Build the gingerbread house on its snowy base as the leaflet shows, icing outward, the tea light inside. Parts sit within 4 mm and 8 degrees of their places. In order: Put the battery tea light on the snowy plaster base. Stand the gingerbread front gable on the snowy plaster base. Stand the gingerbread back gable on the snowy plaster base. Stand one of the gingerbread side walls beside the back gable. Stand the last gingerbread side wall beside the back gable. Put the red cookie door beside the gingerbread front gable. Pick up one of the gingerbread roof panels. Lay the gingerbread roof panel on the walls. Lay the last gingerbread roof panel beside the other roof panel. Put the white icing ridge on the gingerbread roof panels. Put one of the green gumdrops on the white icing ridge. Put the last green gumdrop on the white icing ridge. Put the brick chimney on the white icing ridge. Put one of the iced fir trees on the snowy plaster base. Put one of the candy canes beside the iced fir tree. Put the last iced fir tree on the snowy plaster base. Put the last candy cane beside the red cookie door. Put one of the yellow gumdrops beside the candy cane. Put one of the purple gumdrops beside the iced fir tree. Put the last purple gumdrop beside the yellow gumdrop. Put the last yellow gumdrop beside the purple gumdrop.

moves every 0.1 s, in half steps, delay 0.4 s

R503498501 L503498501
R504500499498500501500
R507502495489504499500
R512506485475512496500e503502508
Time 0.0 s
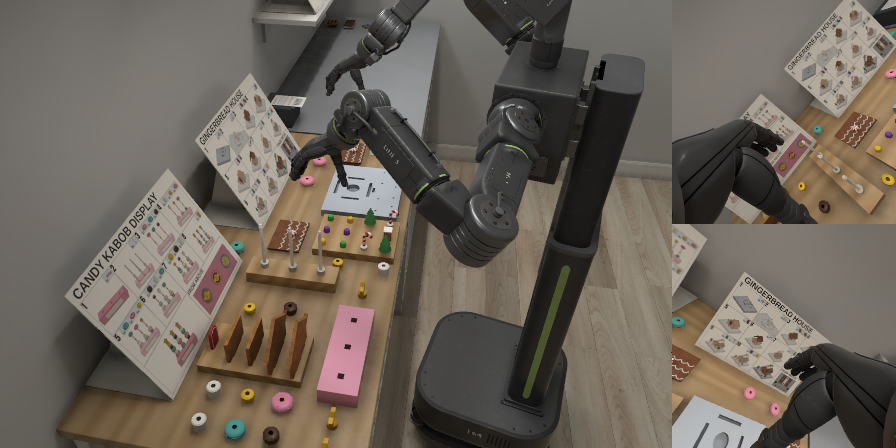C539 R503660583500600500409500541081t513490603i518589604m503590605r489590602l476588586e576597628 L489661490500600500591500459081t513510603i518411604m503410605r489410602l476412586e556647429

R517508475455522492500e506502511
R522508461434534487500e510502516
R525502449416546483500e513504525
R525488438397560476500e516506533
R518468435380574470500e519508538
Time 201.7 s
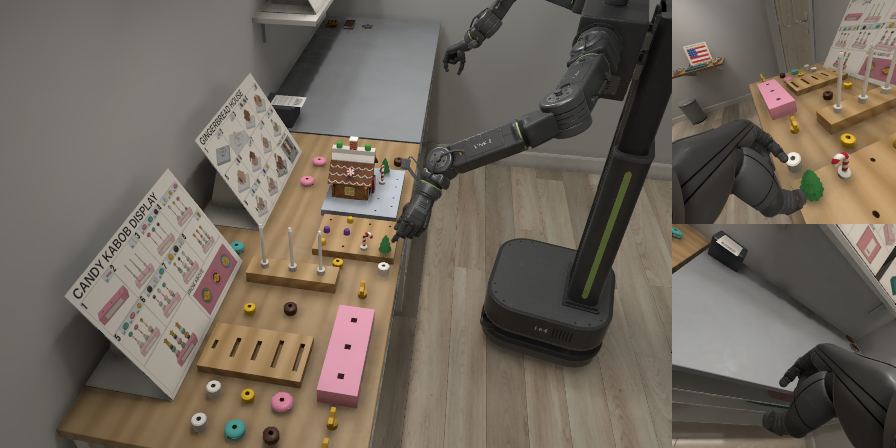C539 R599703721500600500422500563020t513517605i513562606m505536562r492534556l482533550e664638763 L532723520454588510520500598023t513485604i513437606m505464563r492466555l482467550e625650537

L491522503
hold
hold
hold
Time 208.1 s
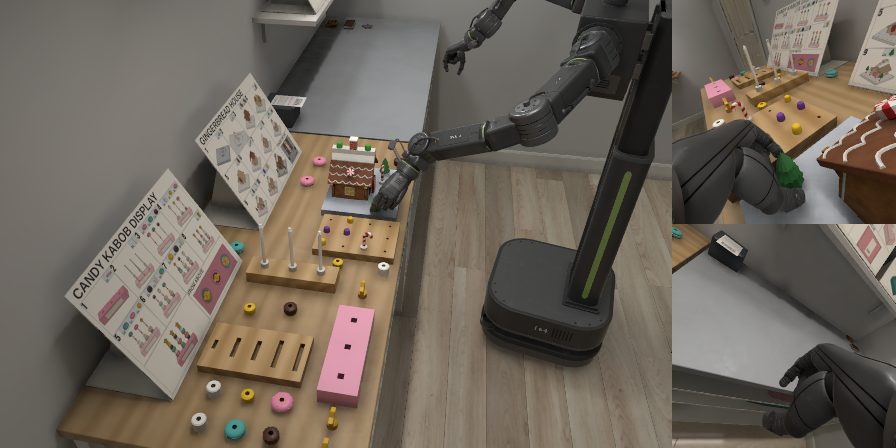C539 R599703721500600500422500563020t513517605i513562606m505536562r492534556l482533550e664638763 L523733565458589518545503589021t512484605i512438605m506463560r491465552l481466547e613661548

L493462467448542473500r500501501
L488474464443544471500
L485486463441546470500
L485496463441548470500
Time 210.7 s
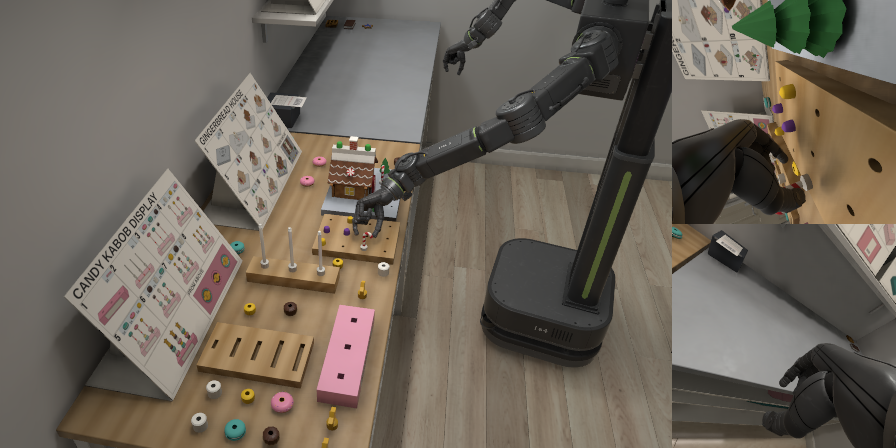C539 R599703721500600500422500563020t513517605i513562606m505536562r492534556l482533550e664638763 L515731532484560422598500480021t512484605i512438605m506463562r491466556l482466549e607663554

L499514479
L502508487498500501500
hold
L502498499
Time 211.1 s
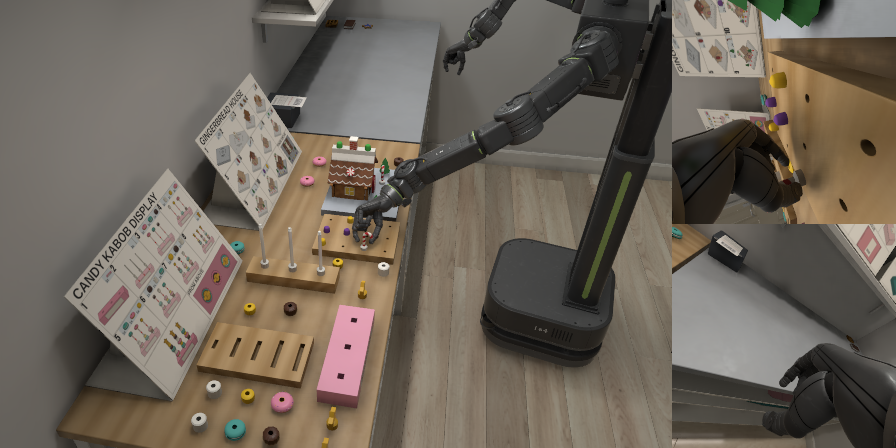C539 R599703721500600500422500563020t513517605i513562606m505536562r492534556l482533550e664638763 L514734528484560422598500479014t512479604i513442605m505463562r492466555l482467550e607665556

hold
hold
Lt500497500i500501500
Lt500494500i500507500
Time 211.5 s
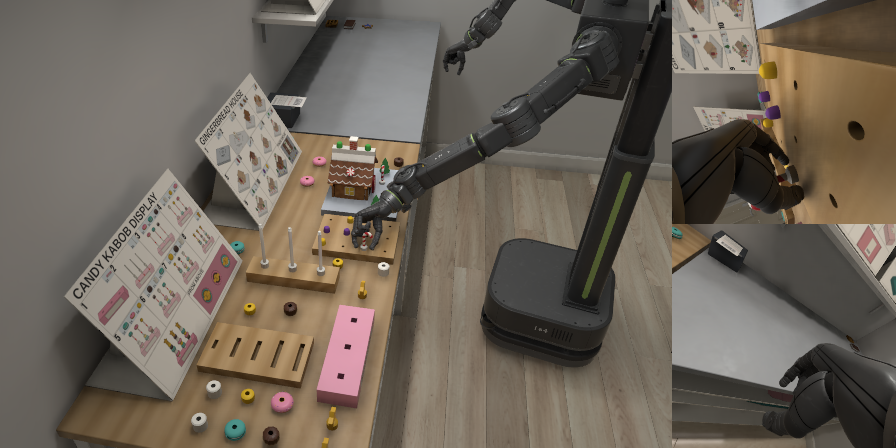C539 R599703721500600500422500563020t513517605i513562606m505536562r492534556l482533550e664638763 L513736525484560422598500479016t512481604i513441605m505464563r492466556l482467550e606667558

Li500509500
Lt500495500i500504500
Lt500496500i500504500
Lt500497499i500503499
Lt501494498i501508498m500500498r500500498l500500498
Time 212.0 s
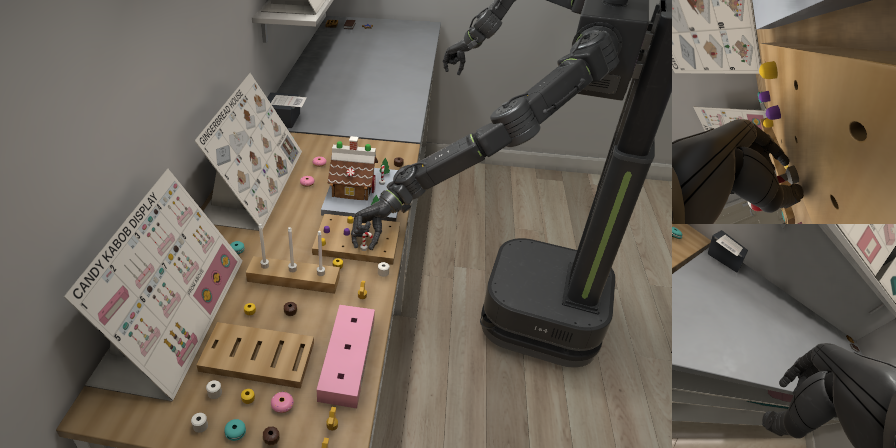C539 R599703721500600500422500563020t513517605i513562606m505536562r492534556l482533550e664638763 L513736525484560422598500479013t512478604i513443605m505464563r492466556l482467550e606667558

Lt501489497i502512496m500500497
L504494501r500500497l501500498
L504484501t501488496i502511496m500500497l501499498
L503472501r500500498
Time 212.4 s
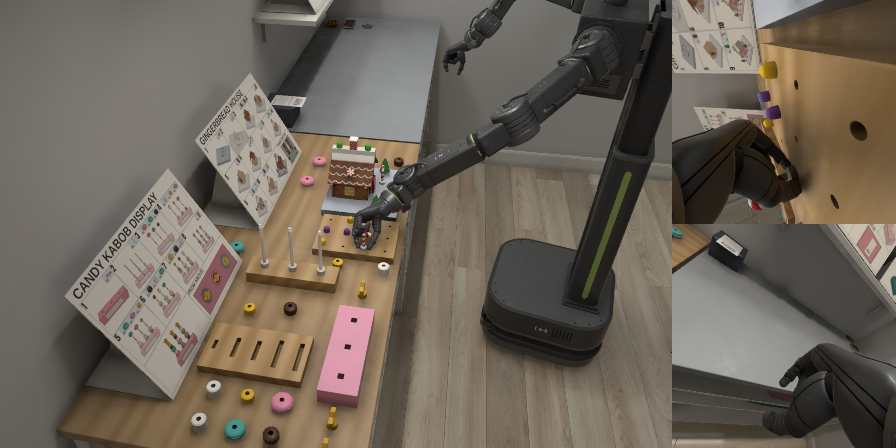C539 R599703721500600500422500563020t513517605i513562606m505536562r492534556l482533550e664638763 L513735525484560422598500479007t512475605i513448605m505463562r492466556l482467550e606667558

L503460501502500499500m500500497r500500498l500500498
L509450497504502499500t501490497i501509497r500500498l500500498
L533440486511510494500t501494499i501506499m500500497r500500498
L562436472521518486500t501495499i501505499r500499498l500499498
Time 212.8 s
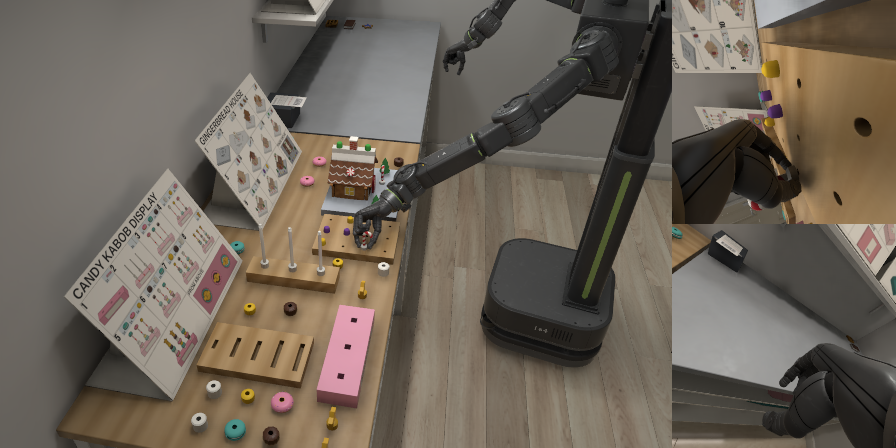C539 R599703721500600500422500563020t513517605i513562606m505536562r492534556l482533550e664638763 L513734525484560422598500479006t513475604i513449605m505463559r492467553l482467547e606666557

L595442457531526479500t501494499i501507498
L611456449538530474500t501492498i501508497
L603472454535530479500t501491498i501509497m500499499r500499499
L577482467529524486500t501489497i501509497l500499499
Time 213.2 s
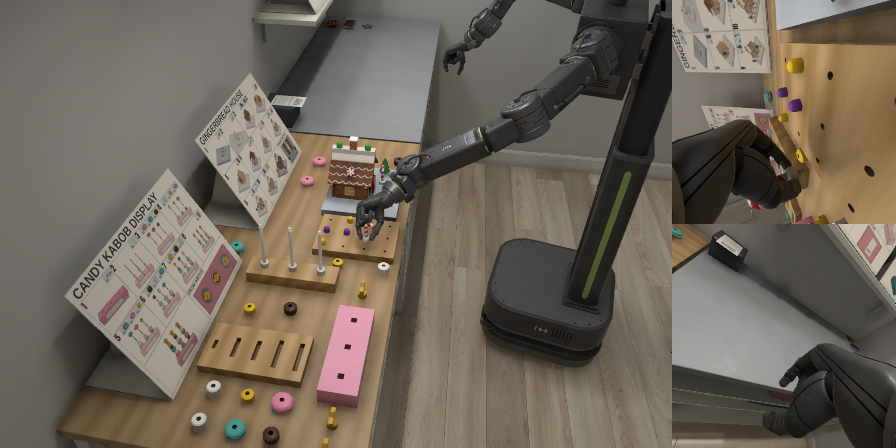C539 R598703721500600500422500563020t513517605i513562606m505536562r492534556l482533550e664638763 L516726524483563424597499477007t513475604i513448605m506463556r492467550l482466545e609661551

L545490482t501488497i501510497m500499498r500499499
L521496493i502511496r500499499
L508498499t501490497i502509497
L504498501502500499500t501494498i501506498
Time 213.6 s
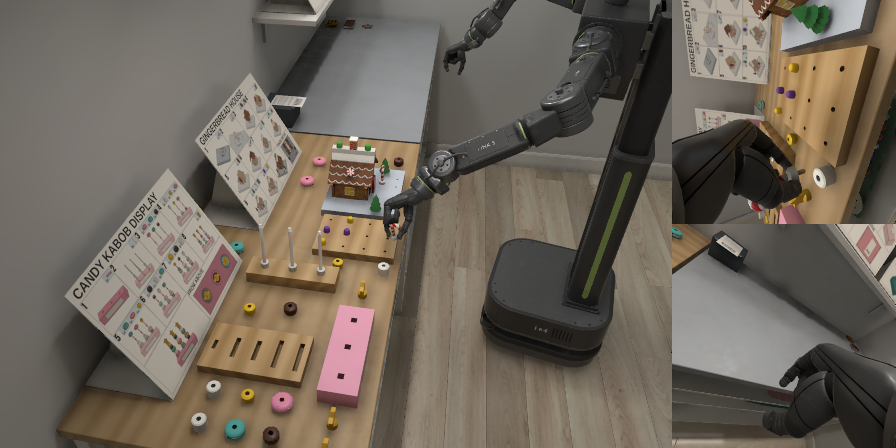C539 R599703721500600500422500563020t513517605i513562606m505536562r492534556l482533550e664638763 L532720517481578441591492460007t513475604i513449605m506463554r492465549l482466544e625649536

L504498501t500495499i500505499m500501501l500501501
Lm500501502r500500501
Lm500501503
Lr500501502l501500501 B500501500
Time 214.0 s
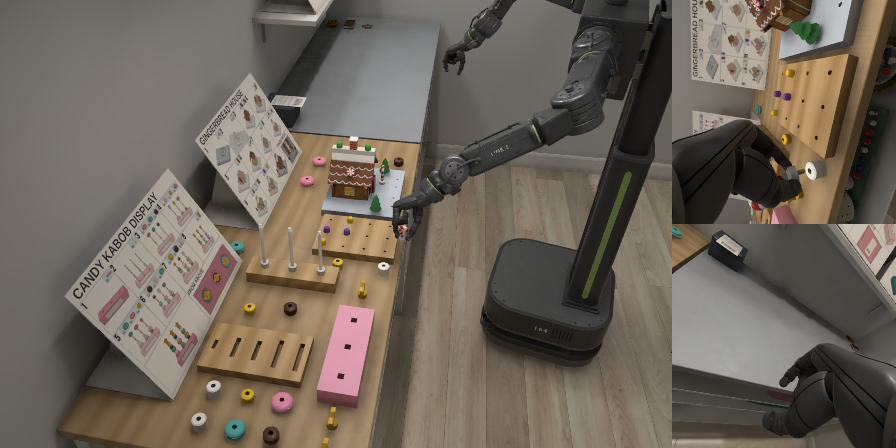C539 R599703721500600500422500563020t513517605i513562606m505536562r492534556l482533550e664638763 L536720515480582446589492456007t513475604i514449605m506462553r492464548l482465543e630646534

B501506500
B503517500
B504530500
B506542500
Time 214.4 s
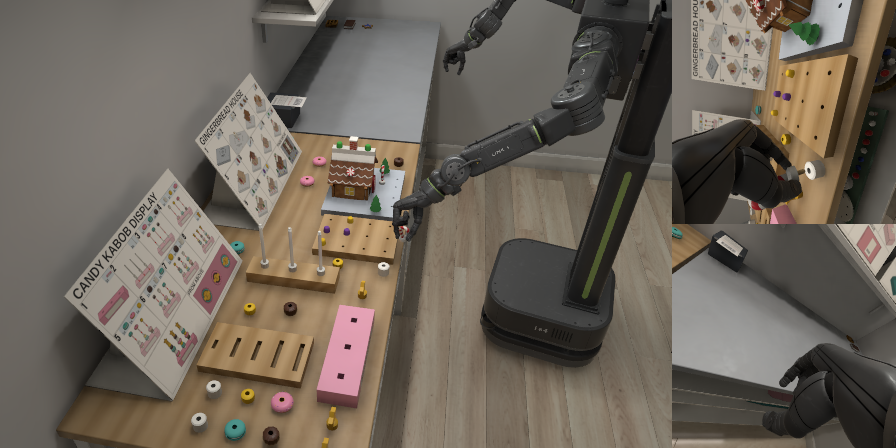C539 R599703721500600500422500563020t513517605i513562606m505536562r492534556l482533550e664638763 L536720515481582446589492456007t512475605i513448606m506463555r492464549l482466544e630646534

B507550500
B508555500
B508557500
B508556500
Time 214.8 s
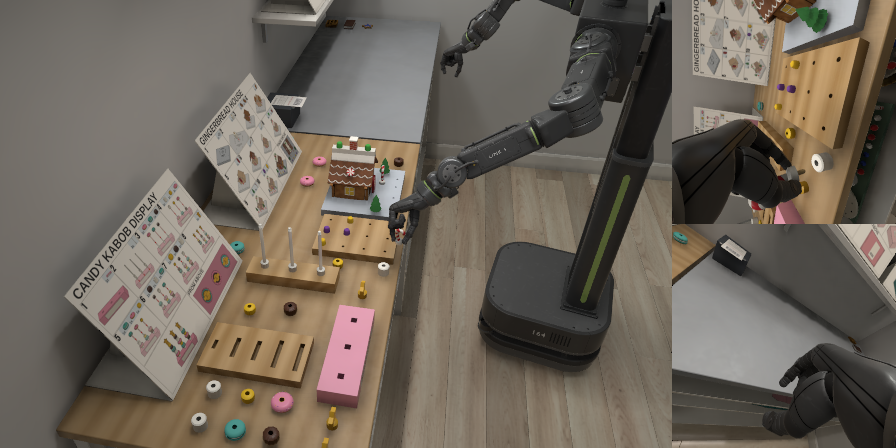C539 R595703715500600499422501563020t513517605i513562606m505536562r492534556l482533550e661638758 L532719509480582446589492456007t512475605i513448606m506463556r492465550l482465545e627646529

B508551500
B507544500
B505535500
B503523500
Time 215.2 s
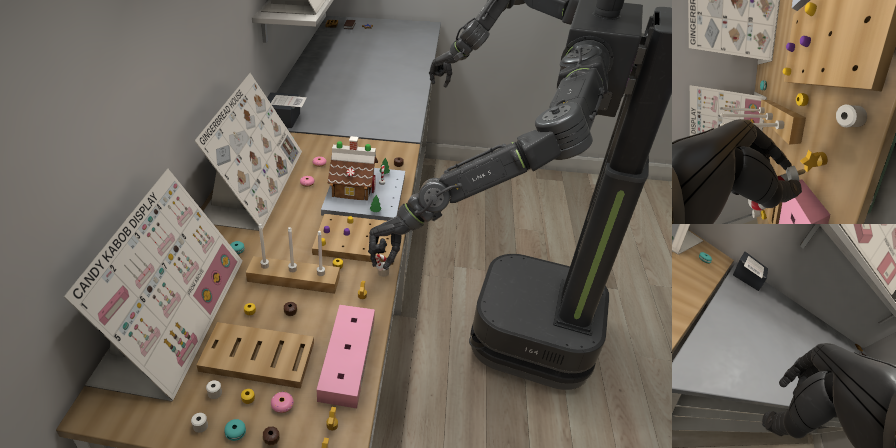C539 R582703694500600500422500563020t513517605i513562606m505536562r492534556l482533550e649638739 L519720488481582446589492456007t512475605i513448606m506463556r492465550l482465545e615646510

B501510500
hold
hold
hold
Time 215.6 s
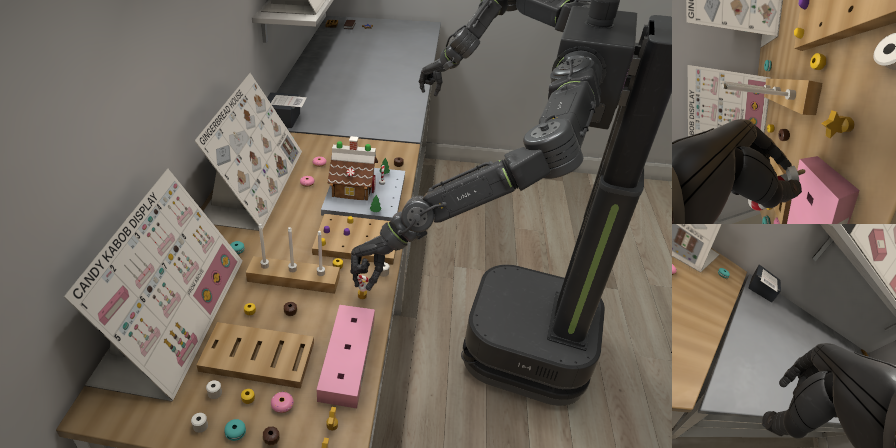C539 R572703679500600500422500563020t513517605i513562606m505536562r492534556l482533550e639638723 L510720473481582447589492456007t512475605i513448606m506463556r492465550l482465545e605646493

hold
hold
hold
hold
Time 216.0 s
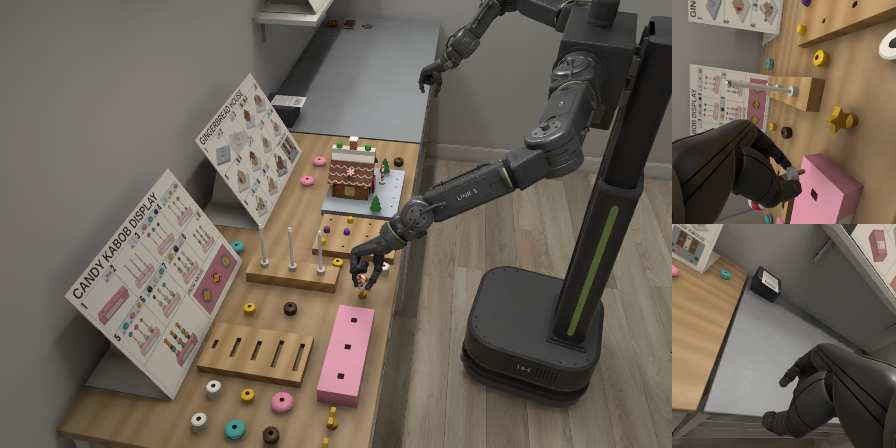C539 R573703679500600499422500563020t513517605i513562606m505536562r492534556l482533550e638638721 L510719473480582446589492456007t512475605i513448606m506463556r492465550l482465545e604646491

hold
hold
hold
hold
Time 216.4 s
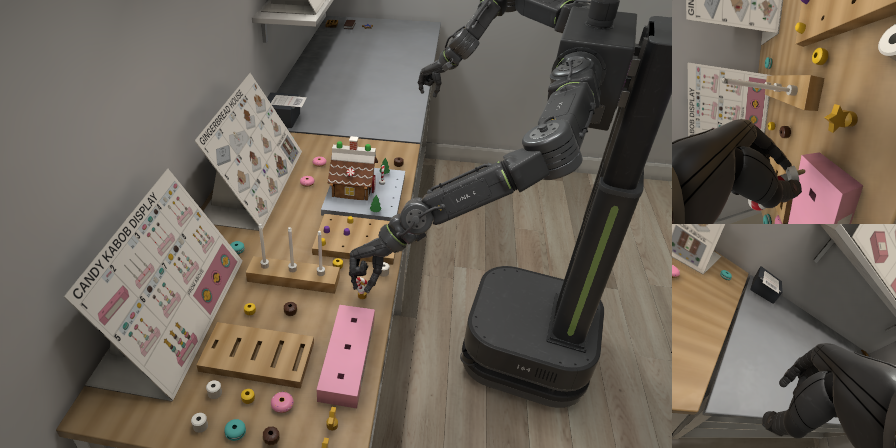C539 R572703678500600500422500563020t513517605i513562606m505536562r492534556l482533550e637638721 L509720472481582446589492456007t512475605i513448606m506463556r492465550l482465545e604646491

L510496522501506502500
L519494549499514504500
L531492584498524507500
L541492613497534510500t501494498i501506498
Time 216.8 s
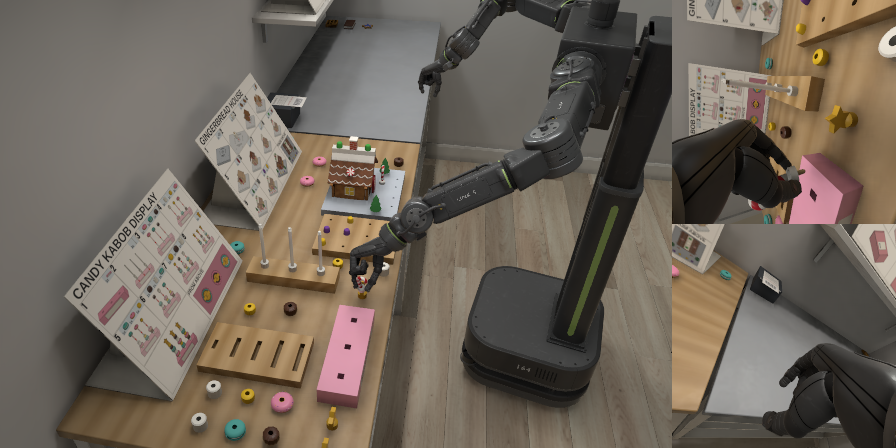C539 R572703678500600500422500563020t513517605i513562606m505536562r492534556l482533550e637638721 L509720472481582446589492456007t512475605i513448606m506463556r492465550l482465545e603646491

L546492634498540511500t501493498i501507498
L550494646498546511500t501492498i501509497m500499499r500499499
L550496652498548513500t501490498m500499498r500499498l500500499
L550498652498550513500t502489497i502511496
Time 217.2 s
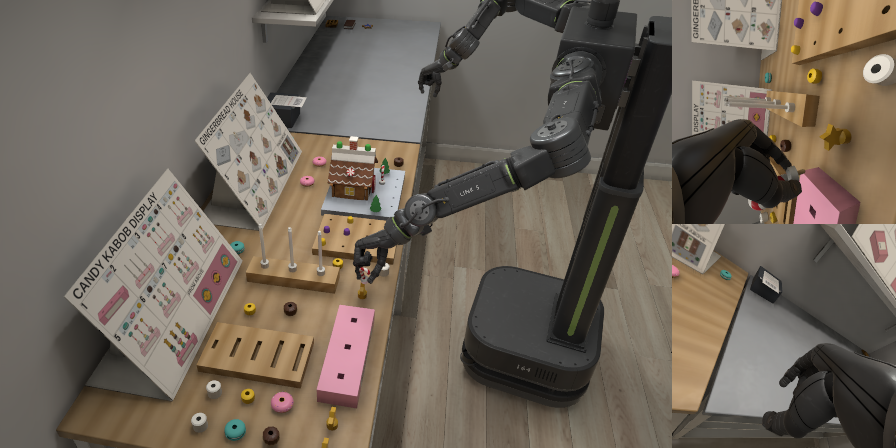C539 R572703678500600500422500563020t513517605i513562606m505536562r492534556l482533550e637638721 L512719481474581448585494448007t512475605i513448606m506463556r492465550l482465545e607645490

Re497500499 L548500653500550513500t502488496i502512496m500500498r499499498l500500498e513518495
L546502651499550511500e504520501
L544502652498552513500i502511496
L541506651498552513500t501489497
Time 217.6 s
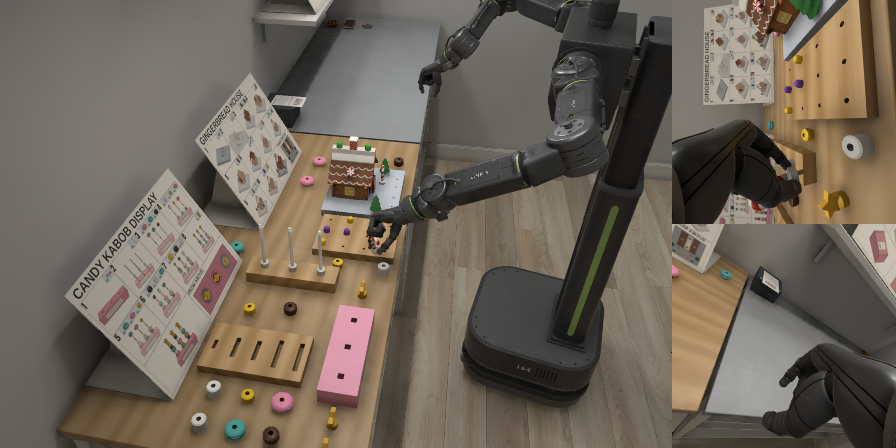C539 R572703678500600500422500563020t513517605i513562606m505536562r492534556l482533550e637638721 L520718506455577455569498428007t513475605i513449605m506462554r492464549l482465544e613643487

L538508652497554516500
L533512651496556514500
L527518652497560516500
L517524648497562516500
